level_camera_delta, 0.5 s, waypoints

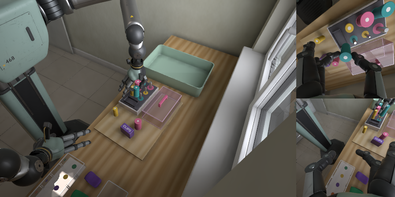R -303 670 359, -2 63 78, 100 -1 3, 52, tips 0 -35 145, 23 103 129, 0 34 146, -23 101 131. L -33 745 694, -3 100 -1, 89 3 45, 26, tips 0 23 144, 23 -82 144, 0 -21 146, -23 -80 144. Base. Camera 923, 3 77 64, 100 -4 0

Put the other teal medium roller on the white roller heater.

R500500500500500500501t500499500i500500500m500500500r500502499 L525497528501500500485t500490497i500500500m500515495r500501500 B500500500
